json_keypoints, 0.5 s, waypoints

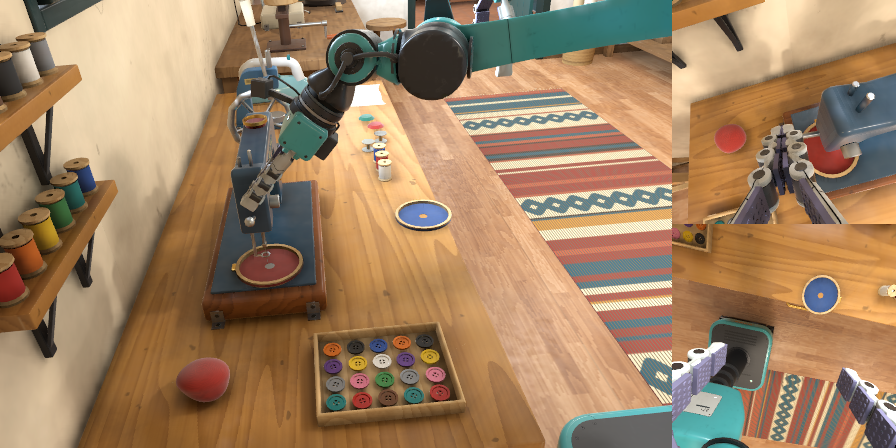R 488 -258 347, 0 0 -100, 0 -100 0, 116. L 889 -85 231, 64 -5 -77, -8 -100 0, 0. Camera 784 621 611, -2 -85 -53, -100 6 -7
{"right": {"points": [487.9, -257.7, 466.9, 487.8, -190.0, 346.8, 487.8, -326.0, 347.1]}, "left": {"points": [811.8, -79.1, 323.4, 887.7, -94.9, 231.3, 889.3, -75.0, 231.3]}}

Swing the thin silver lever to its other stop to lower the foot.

{"right": {"points": [488.2, -258.0, 466.7, 488.1, -190.2, 346.6, 488.1, -326.1, 346.8]}, "left": {"points": [812.8, -80.7, 322.2, 888.9, -96.5, 230.2, 890.5, -76.5, 230.3]}}
